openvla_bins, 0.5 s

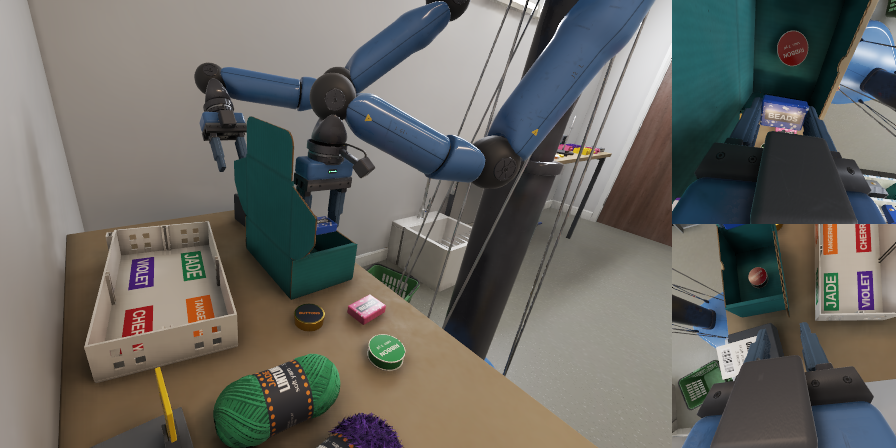R -240 -140 764, 29 95 -13, -81 17 -56, 45. L -34 -4 622, -13 90 41, 81 -14 57, 59. Camera 386, 10 -91 -41

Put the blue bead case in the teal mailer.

124 128 122 126 129 126 122 128 133 130 129 128 127 155
